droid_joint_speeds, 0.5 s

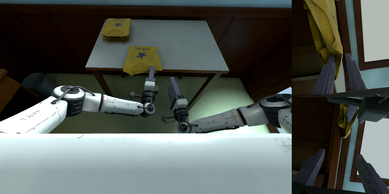R joints 54 34 -123 100 -53 -86 39, 510 -143 758, 99 15 -1, 1 0 100, 70. L joints 55 5 -112 75 -37 -80 30, 591 -39 787, 99 -13 0, 0 0 100, 23. Torso joints 304. Base. Head 0 60. Camera 136 0 1256, 50 0 -87, 0 -100 0

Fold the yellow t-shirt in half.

[0.00, 0.00, 0.00, 0.00, 0.00, 0.00, 0.00, 0.46, -0.02, -0.01, 0.00, -0.05, -0.01, 0.02, 0.02, 1.00, 0.000, 0.000, 0.000, 0.000, 0.00, 0.00]
